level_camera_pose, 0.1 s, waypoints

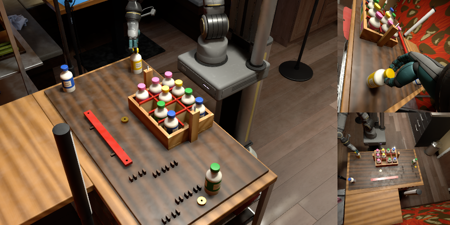R -140 844 1303, 0 100 0, -16 0 -99, 28, tips 12 18 104, 20 59 105, 5 59 105. Base. Camera 977, 0 68 73, 100 0 0
R465711576500600500484500401028t500500500i500500500m500500500 B500500500

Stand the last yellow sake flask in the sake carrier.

R465713576500600500485500401024i500495500m500495500
